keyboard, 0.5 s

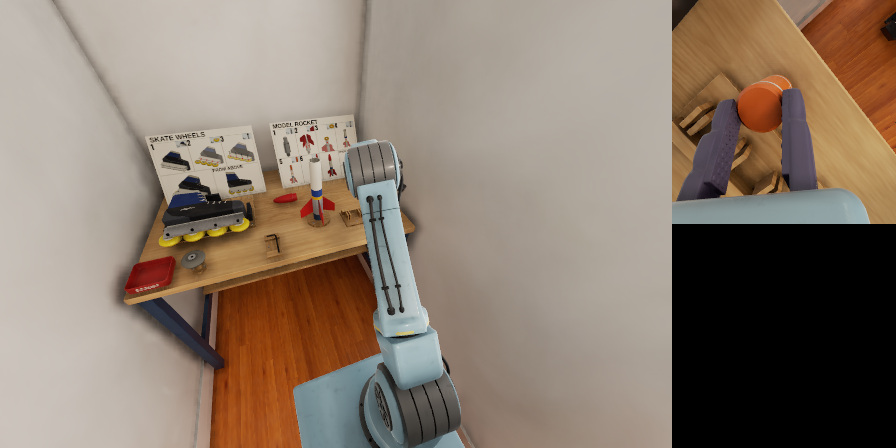R 189 531 661, 50 86 -10, -19 -1 -98, 30. Camera 617, 0 67 74, 100 0 0

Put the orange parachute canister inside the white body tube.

> a48 r100 w9 q17 x30
